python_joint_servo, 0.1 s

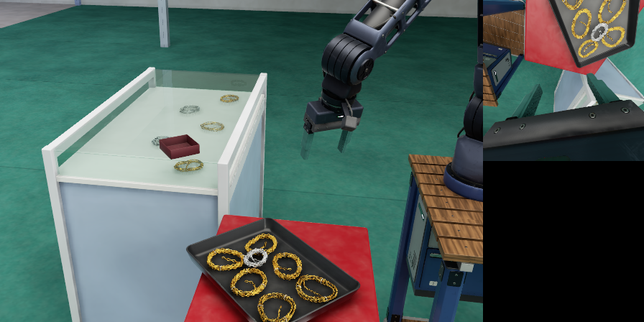R joints -45 13 -4 117 -18 55 -69, 601 254 284, 13 -24 -96, 86 51 -1, 84. Camera 627 1269 725, 14 -89 -43, -99 -16 1
arm.servo_j([-0.792, 0.233, -0.070, 2.036, -0.308, 0.957, -1.200])
arm.gripper.move(0.084)

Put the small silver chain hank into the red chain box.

arm.servo_j([-0.681, 0.338, -0.075, 1.970, -0.081, 0.869, -1.190])
arm.gripper.move(0.068)
